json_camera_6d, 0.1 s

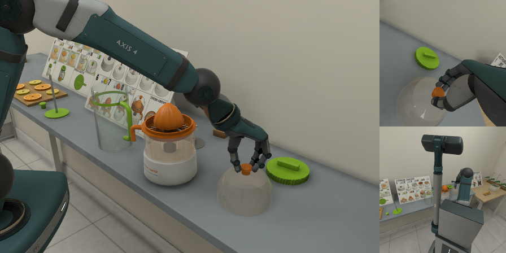R 133 90 844, 1 90 44, 98 -10 19, 21, tips 15 26 125, 24 62 126, 6 63 125. Base. Camera 1398, -1 -90 -44
{"arm": {"position": [0.133, 0.090, 0.844], "rotation": [-0.216, -0.426, 0.879, 0.976, -0.105, 0.189], "gripper": 0.021, "thumb": [0.015, 0.026, 0.125], "index": [0.024, 0.062, 0.126], "middle": [0.006, 0.063, 0.125]}, "base": [0.000, 0.000, 0.000]}

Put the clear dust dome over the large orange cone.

{"arm": {"position": [0.133, 0.090, 0.843], "rotation": [-0.217, -0.427, 0.878, 0.976, -0.106, 0.190], "gripper": 0.005, "thumb": [0.017, 0.043, 0.120], "index": [0.022, 0.056, 0.123], "middle": [0.006, 0.057, 0.123]}, "base": [0.000, 0.000, 0.000]}
